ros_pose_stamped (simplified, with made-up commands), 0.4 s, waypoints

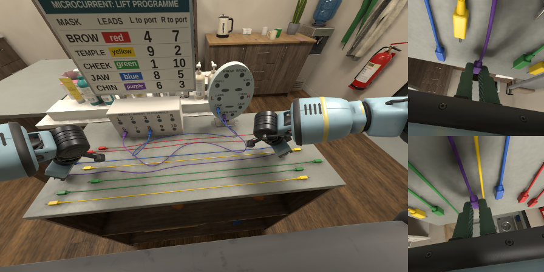R 477 -363 29, 4 -64 -77, 100 6 1, 11. L 455 472 30, 0 64 -77, -100 0 0, 11. Base. Camera 164 -8 486, 68 -7 -73, -10 -100 0
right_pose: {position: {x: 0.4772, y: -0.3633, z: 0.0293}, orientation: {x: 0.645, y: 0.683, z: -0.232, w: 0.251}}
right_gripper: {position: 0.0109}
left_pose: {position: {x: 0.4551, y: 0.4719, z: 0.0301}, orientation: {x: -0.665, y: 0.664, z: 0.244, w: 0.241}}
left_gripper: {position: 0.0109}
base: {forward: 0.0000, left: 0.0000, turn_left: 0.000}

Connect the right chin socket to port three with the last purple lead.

right_pose: {position: {x: 0.5016, y: -0.3315, z: 0.1059}, orientation: {x: 0.473, y: 0.811, z: -0.172, w: 0.298}}
right_gripper: {position: 0.0000}
left_pose: {position: {x: 0.4808, y: 0.4065, z: 0.1183}, orientation: {x: -0.491, y: 0.801, z: 0.178, w: 0.292}}
left_gripper: {position: 0.0000}
